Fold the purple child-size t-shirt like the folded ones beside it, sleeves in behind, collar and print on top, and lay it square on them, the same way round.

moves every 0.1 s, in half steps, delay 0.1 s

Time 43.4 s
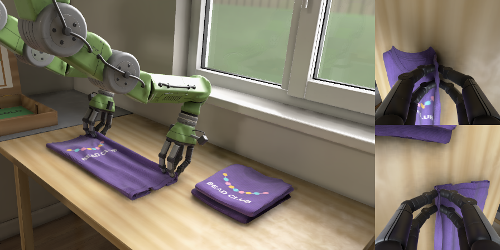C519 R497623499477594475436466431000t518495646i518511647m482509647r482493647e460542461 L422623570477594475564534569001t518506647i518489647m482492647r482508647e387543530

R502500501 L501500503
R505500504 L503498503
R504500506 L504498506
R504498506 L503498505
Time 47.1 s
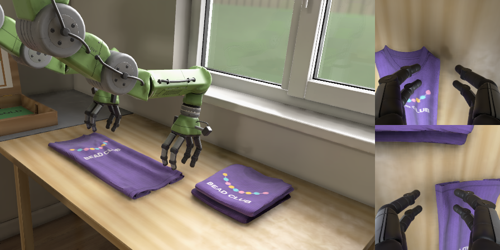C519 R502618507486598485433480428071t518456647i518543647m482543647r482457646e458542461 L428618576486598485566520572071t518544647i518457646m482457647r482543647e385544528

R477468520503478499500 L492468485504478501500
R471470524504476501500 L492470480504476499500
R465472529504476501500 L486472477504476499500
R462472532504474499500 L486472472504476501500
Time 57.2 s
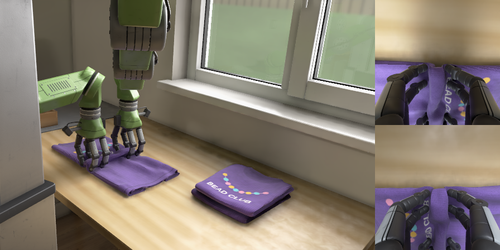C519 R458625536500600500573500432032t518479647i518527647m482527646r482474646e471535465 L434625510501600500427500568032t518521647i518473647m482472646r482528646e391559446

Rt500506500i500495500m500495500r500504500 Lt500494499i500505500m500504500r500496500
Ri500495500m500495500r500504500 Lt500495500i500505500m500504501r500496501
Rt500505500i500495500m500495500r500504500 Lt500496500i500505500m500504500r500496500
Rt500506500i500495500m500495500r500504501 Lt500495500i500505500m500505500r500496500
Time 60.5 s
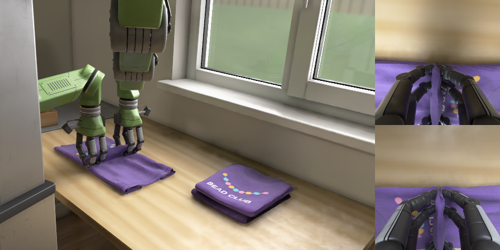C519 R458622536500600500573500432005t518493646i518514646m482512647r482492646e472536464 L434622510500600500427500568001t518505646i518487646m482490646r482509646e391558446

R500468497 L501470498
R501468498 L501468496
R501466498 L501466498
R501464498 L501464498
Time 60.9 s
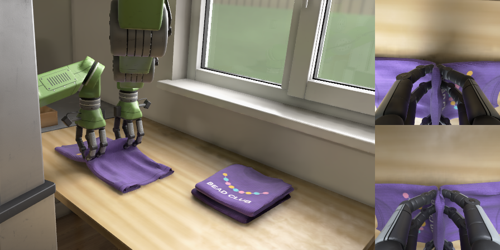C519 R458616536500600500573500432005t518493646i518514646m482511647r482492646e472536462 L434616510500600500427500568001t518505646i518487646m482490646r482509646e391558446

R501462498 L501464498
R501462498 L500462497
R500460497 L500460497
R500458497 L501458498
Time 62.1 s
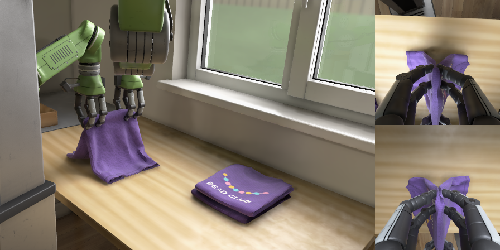C519 R458591536500600500573500432005t518493646i518514646m482511647r482492646e472531460 L434591510500600500427500568001t518505646i518487646m482490646r482509646e393551449

R501456498 L501456498
R501456498 L501458498
R500458497 L501460496
R500460497 L501460496
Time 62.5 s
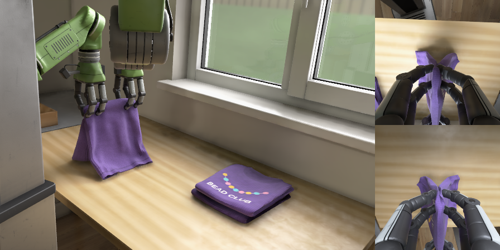C519 R458582536500600500573500432005t518493646i518514646m482511647r482492646e472528460 L434582510500600500427500568001t518505646i518487646m482490646r482509646e394546450

R502462497 L502462497
R505464496502502501500 L503464500500502503500
R510466497502504501500 L506464502500504503500
R513466495500506503500e503494502 L509466501503506502500e504460505
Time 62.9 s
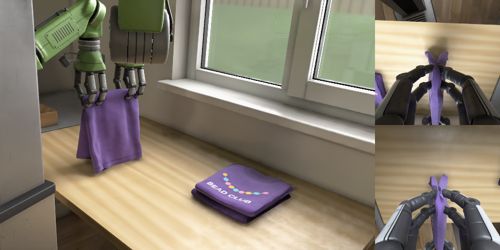C519 R459574536500600501573500432005t518493646i518514646m482511647r482492646e472525461 L434574510500600500427500568001t518505646i518487646m482490646r482509646e394540450

R518468495502506504500 L510470502503506502500
R518470495503508502500 L512472501503508502500
R520474497503508502500 L513472502503508502500
R518474495503508502500 L510474502505508503500
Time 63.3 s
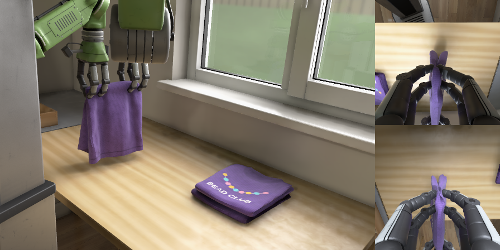C519 R462568536498600502570503428005t518493646i518514646m482511647r482492646e474524460 L436568511498600502431497572001t519505646i518487646m482490646r482509646e395533452

R518478495502508504500 L510478502505508503500
R515480496502508504500 L510480502503506502500
R514482498503506502500 L510482502503506502500
R510488497502504501500 L504488501
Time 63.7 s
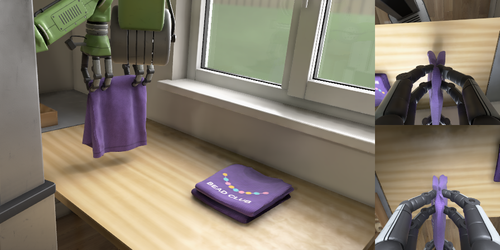C519 R465563535496600504566506425005t517493646i518514646m482511647r482492646e476523459 L438563512496600505434494575001t519505646i518488646m482490646r482509646e396529453

L501494498
hold
hold
hold
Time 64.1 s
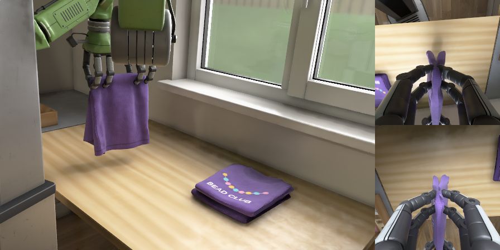C519 R466562535496600505564507424005t517493646i518514646m482511647r482492646e477522459 L439562513496600506436493576001t519505646i518488646m482490646r482509646e397528453

hold
hold
hold
hold
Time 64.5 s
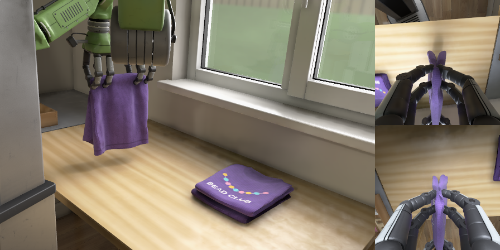C519 R466562535496600505564506424005t517493646i518514646m482511647r482492646e477522459 L439562513496600506436493576001t519505646i518488646m482490646r482509646e397528453

hold
hold
hold
hold
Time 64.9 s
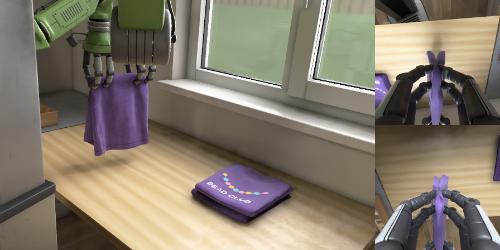C519 R466562535496600505564506424005t517493646i518514646m482511647r482492646e477522459 L439562513496600506436493576001t519505646i518488646m482490646r482509646e397528453

hold
hold
hold
hold
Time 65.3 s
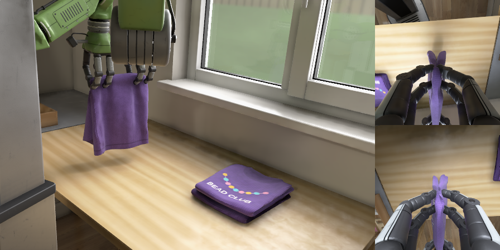C519 R466562535496600505564506424005t517493646i518514646m482511647r482492646e477522459 L439562513496600506436493576001t519505646i518488646m482490646r482509646e397528453

hold
hold
R513498492502506501500 L510498497502504501500
R525496486503510502500 L518496495502510501500
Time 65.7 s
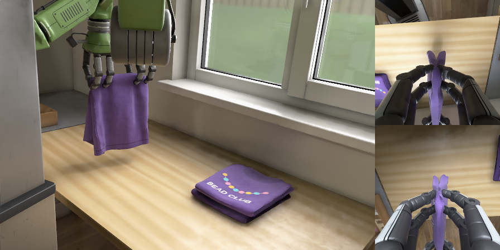C519 R466562535496600505564506424005t517493646i518514646m482511647r482492646e477522459 L439562513496600506436493576001t519505646i518488646m482490646r482509646e397528453

R533494481503512502500 L525496493502514501500
R535494481503514502500 L526494494503514502500
R539496479502516501500 L529494493503514502500
R541494480502516501500 L531494495503516502500
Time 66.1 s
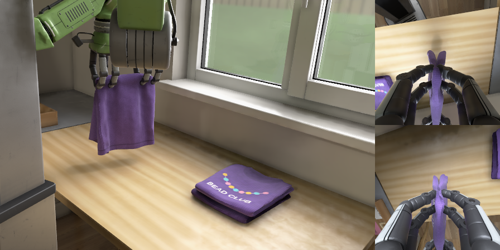C519 R473561532495600508557509418005t517493646i518514646m482511647r482492646e479524455 L444561512495600508443491582001t519505646i518488646m482490646r482509646e398528455

R542494478503516502500 L531494495503516502500
R545494478503518502500 L532494496504516501500
R547494475503518502500 L535494495504518501500
R549494476503518502500 L539494493504520501500
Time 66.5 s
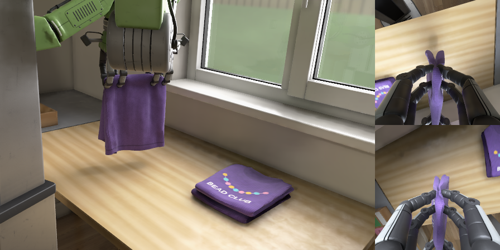C519 R482560528494599510546512412005t517493646i518514646m482511647r482492646e483527450 L451560512494599511453488588001t519505646i518488646m482490646r482509646e401527457

R550494474504520501500 L541494494504520501500
R551496472504520501500 L542494495504520501500
R553494474503520502500t502529481 L544494497504520501500
R553494474503520502500 L545496495504520501500
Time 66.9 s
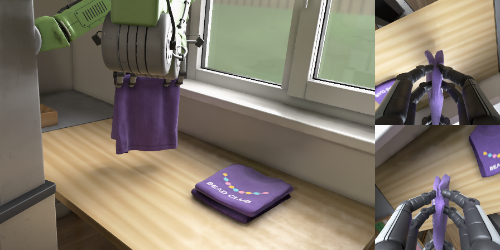C519 R493559523495599514534515407005t517493646i518514646m482511647r482492646e487529445 L460559511495599514466485593001t519505646i518488646m482490646r482509646e405527459

R556496473504522501500 L547494496504520501500
R556496473504522501500 L548496497504520501500
R557496471504522501500 L551496497504522501500
R557496471504520501500 L551496497506522499500
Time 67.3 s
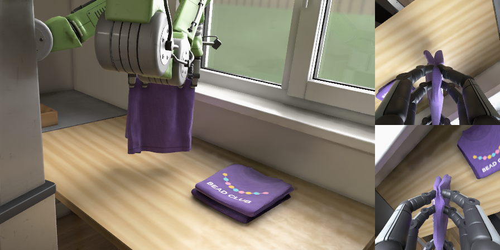C519 R505558518496598518519519404005t517493646i518514646m482511647r482492646e490531440 L470559511496598518480482596001t519505646i518488646m482490646r482509646e411527461

R557498471503520500500 L554496496506522499500
R557496471503522500500 L554496496506520499500
R558496473506522499500 L557496496506520499500
R560498471506522499500 L557496496506522499500
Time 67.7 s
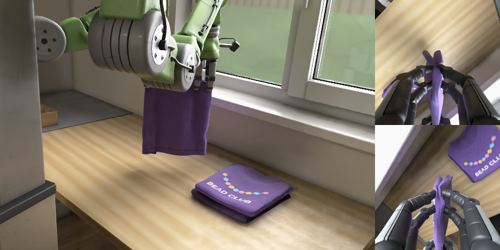C519 R517558512499598522505522402005t517493646i518514646m482511647r482492646e493533436 L482558511499598521495478598001t520505646i518488646m482490646r482509646e419527463

R558498470506522499500 L557498496506522499500
R557496471506522499500 L559498495506520499500
R557496471506520499500 L558496497506520499500
R558498473503520500500 L558496497507520497500
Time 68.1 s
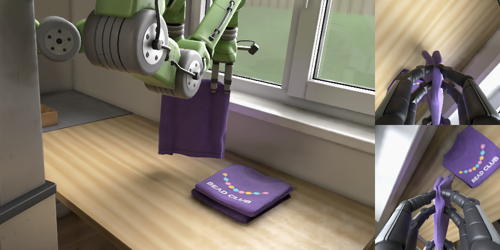C519 R530558507503597526490526404005t517493646i518513646m482511647r482492646e496535432 L495558510502597525510475596001t520505646i518488646m482490646r482509646e427526465

R557498474503520500500 L560498498505520496500
R556496476504520498500 L560498498505520496500
R553496476507520497500 L559496500505520496500
R553498476507520497500 L559496500507520497500
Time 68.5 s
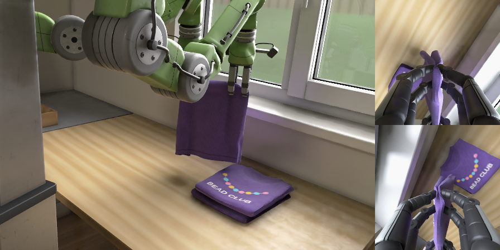C519 R542558501507596528477528407005t517493646i518513646m482511647r482492646e499536430 L508558510506596528523472593001t520505646i518488645m482490646r482509646e435525466

R552496478504520498500 L559496500506520499500
R551498480504520498500 L559498500504520498500
R550498481504520498500 L558498501505518496500
R549498483504518498500 L555498505505518496500
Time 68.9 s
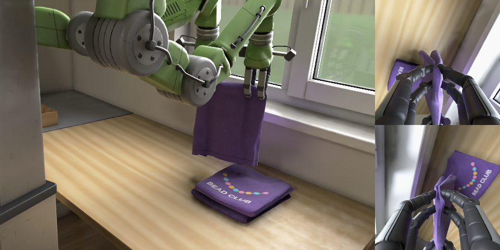C519 R554558497512595530465532412004t517493646i518513646m482511647r482492646e502537429 L521558510511595530535468588001t520505646i518488645m482490646r482509646e444522467

R546496486505518496500 L554498506505518496500
R545498488505518496500 L554498506503518495500
R546498491504518498500 L553498508503518495500
R547498492504516498500e518490503 L555500509505516496500e517492507
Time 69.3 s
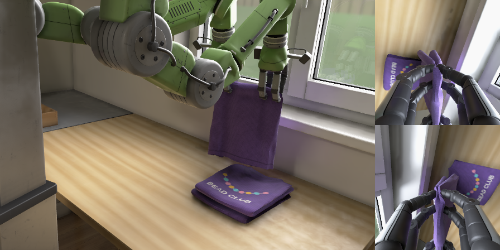C519 R565558494517594531455535418004t517493646i518513646m482511647r482492646e505538429 L534558511516594530545465582001t520505646i518488645m482491646r482509646e451519468

R543500494504516498500 L554500511505516496500
R541500494505516496500 L552500512502516497500e535466513
R539498496503516495500 L548500512502514497500e532462513
R537500496502514497500 L544502511503514495500e528466510
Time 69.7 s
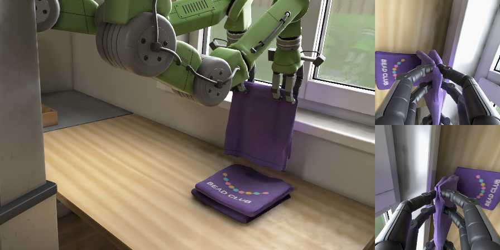C519 R575558493522593531447538424004t517493646i518513646m482512647r482492646e509537430 L546558514521593530554463576001t520505646i518488645m482491646r482509646e459514471

R531500497504512498500e513498506 L540502509503514495500e526472508
R528502498504512498500 L535502510503512495500
R524506497504510498500 L529506508505510496500
R518508498502508497500 L524508507504508498500
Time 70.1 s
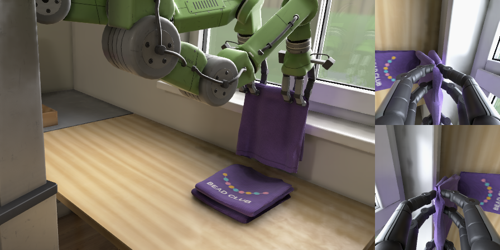C519 R582559493526592531441540430004t517493646i518513646m482511647r482492646e512537431 L555559516526592531559460570001t520505646i518488645m482491646r482509646e464507472

R516514499503508495500 L521514505502508497500
R513518499 L517518504502506497500
R506512499503504500500 L508514503
L500502500
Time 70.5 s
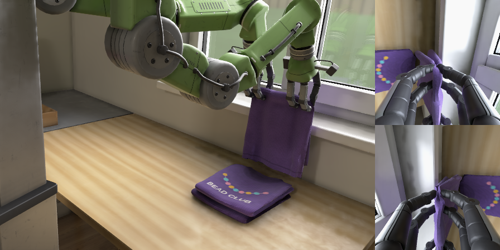C519 R586562493529591531439542433004t517493646i518513646m482511647r482492646e513538431 L560563517528591531562458567001t520505646i518488645m482491646r482509646e468504473

R497498498501502498500
hold
hold
hold
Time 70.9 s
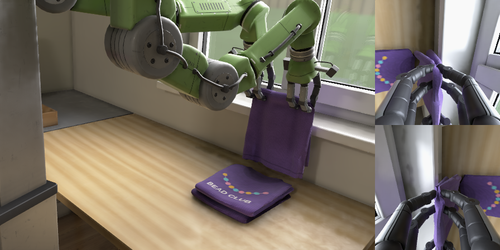C519 R586563493529590531438543434004t517493646i518513646m482511647r482492646e513539430 L560563517528591531562458566001t520505646i518488645m482491646r482509646e468503474

hold
R494498501 L493498500
hold
R493496500
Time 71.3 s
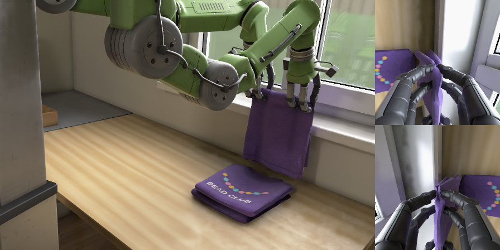C519 R586563493529591531438542434004t517493646i518513646m482511647r482492646e512539430 L560563517528591531562458566001t520505646i518488645m482491646r482509646e468504474

hold
L494498498
hold
hold
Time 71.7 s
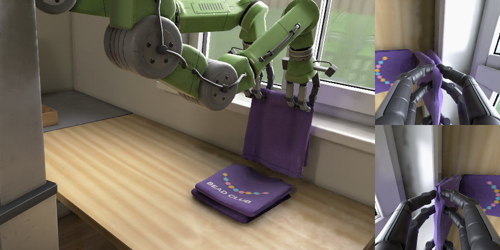C519 R585563493529591531438543434004t517493646i518513646m482511647r482492646e512539430 L560563517528591531562458566001t520505646i518488645m482491646r482509646e468504474

hold
hold
hold
hold
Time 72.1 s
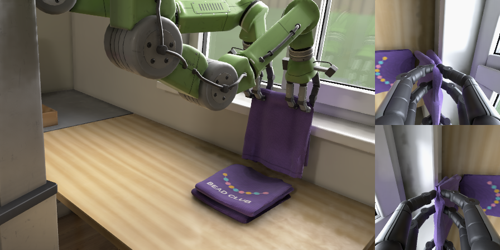C519 R585563493529591531438542434004t517493646i518513646m482511647r482492646e512539430 L560563518528591531562458567001t520505646i518488645m482491646r482509646e468504474

hold
R497504498 L494504498
R497512498 L495512497
R497518498 L495518497
R498518496 L497518498
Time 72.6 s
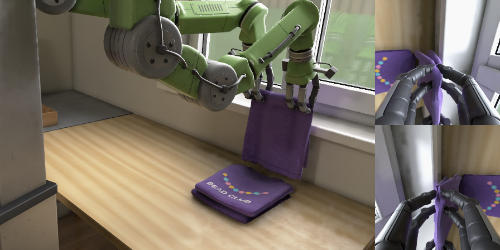C519 R585564493529591531438542434004t517493646i518513646m482511647r482492646e512539430 L559564517528591531562458567001t520505646i518488645m482491646r482509646e468505474

R498518496 L495518497
R495516497 L493516495
R492512494 L490512493
R490510490 L488508489
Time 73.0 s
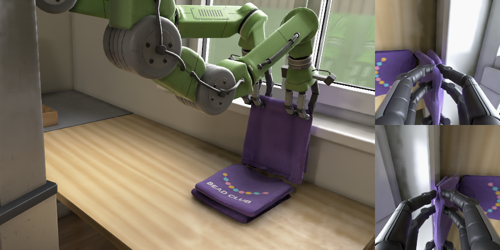C519 R585568493529591531438542434004t517493646i518513646m482511647r482492646e511541429 L559568517528591531562458566001t520505646i518488645m482491646r482509646e468506473

R484506484 L483506483
R479506478 L476506478
R475506473 L471506475
R472506470 L471506472
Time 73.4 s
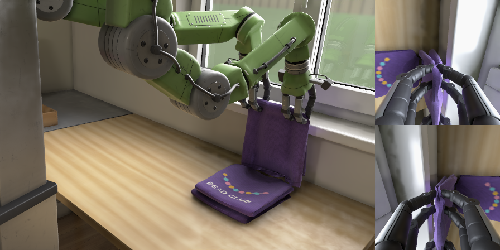C519 R583570490529590531438543434004t517493646i518513646m482511647r482492646e508543427 L557571514528591531562458567001t520505646i518488645m482491646r482509646e465512471

R472508473 L472508473
R476512476 L476512476
R477516477 L477516477
R479518478 L477520477
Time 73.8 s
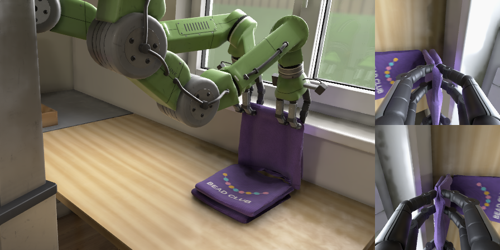C519 R578573485529590531439543434004t517493646i518513646m482511647r482492646e503546422 L552573509529591531562458566001t520505646i518488645m482491646r482509646e459519468

R479520478 L476522478
R476524478 L476522478
R476526478 L476524478
R479524478 L477526477
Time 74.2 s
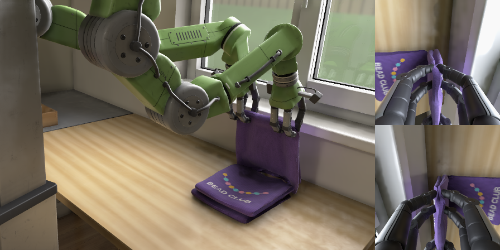C519 R573577480529591531438542434004t517493646i518513646m482512647r482492646e497548418 L547577504529591531562458566001t520505646i518488645m482491646r482509646e455525465

R479526478 L477528477
R477528477 L479528478
R477526477 L478526479
R479526478 L476526478
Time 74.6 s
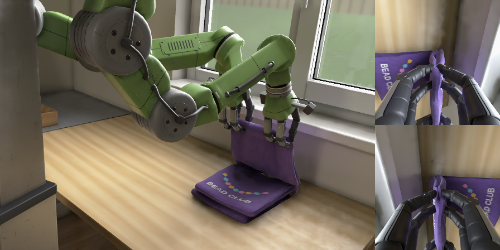C519 R569583476529590531438543434004t517493646i518513646m482512647r482492646e492551413 L543583500528591531562458566001t520505646i518488645m482491646r482509646e450531463

R479526478 L477526477
R479526478 L479528478
R478528479 L479526478
R478528479 L478528479
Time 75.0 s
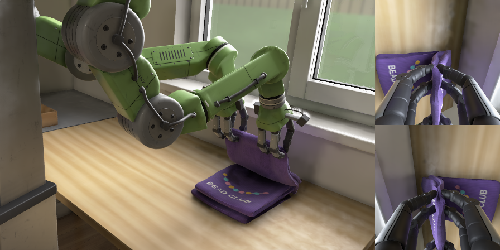C519 R565589471529590531438543434004t517493646i518513646m482512647r482492646e486552409 L539589495529591531562458566001t520505646i518488645m482491646r482509646e446535460

R479526478499500502500 L479528481
R481526479 L481528479
R481528479 L481526479499502502500
R481526479 L481526479
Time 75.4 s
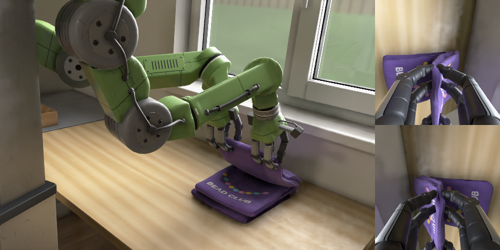C519 R561595467528591530438542433004t517493646i518513646m482512647r482492646e481553406 L535595491528591531562458567001t520505646i518488645m482491646r482509646e441539458

R479526481 L479526481
R481524482 L479526481
R481524482 L481524482
R481524482499502502500 L481524482
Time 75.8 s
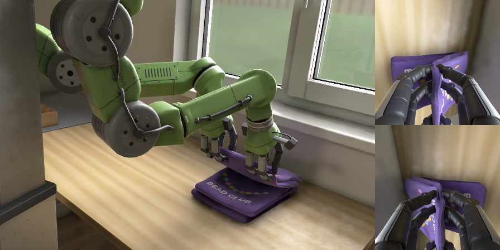C519 R558601463528591530438542433004t517493646i518513646m482512647r482492646e476554402 L532601487528591530562459566001t520505646i518488645m482491646r482509646e438542456

R482522480 L481522482497500500500
R482522480 L481522482
R483522483500500500500 L484520484
R484520484499500502500 L484520484499500502500
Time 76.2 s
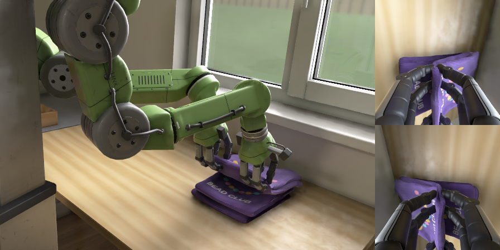C519 R554606459528591530438541433004t517493646i518513646m482512647r482492646e472554400 L528606484528592529562460567001t520505646i518488645m482491646r482509646e434545455

R484518484 L485518482
R484516484 L484518484
R486514485 L484514484
R486510485 L483512486
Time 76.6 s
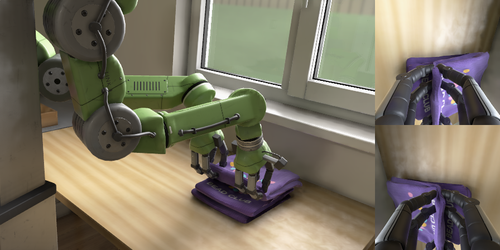C519 R552610456527592529437540433004t517493646i518513646m482512647r482492646e469554398 L526610480527592529563461567001t520505646i518488645m482491646r482509646e432546454

R486508485 L485510487
R485508487 L486508488
R486508488 L488506486
R488506489 L489506488
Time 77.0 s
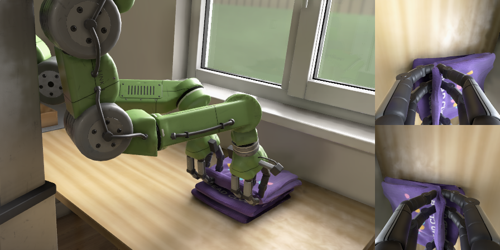C519 R549613454527592529438540433004t517493646i518513646m482512647r482492646e466553397 L523613478527592529562460567001t520505646i518488646m482491646r482509646e429548453

R491504491 L491504491
hold
L496502499
hold
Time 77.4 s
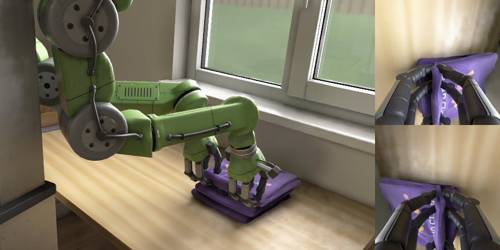C519 R548613452527592529438540433004t517493646i518514646m482512647r482492646e464553396 L522613476527592529562460567001t520505646i518488646m482491646r482509646e428548452

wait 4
R495500497499500502500 L495500497499500502500
R493498495498500503500 L493498495
R492498494 L493498495498500503500
R493498495499502502500 L493498495
R495498497
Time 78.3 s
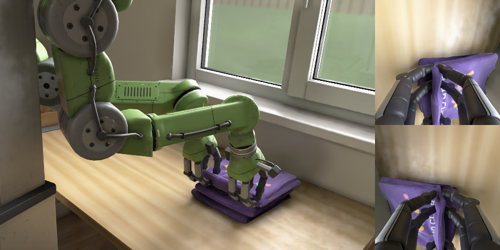C519 R547613452526592528437539432004t517493646i518514646m482512647r482492646e464553396 L521613476526592528563462568001t520505646i518488646m482491646r482509646e428548452

L496498499
R497498498499500502500
hold
hold
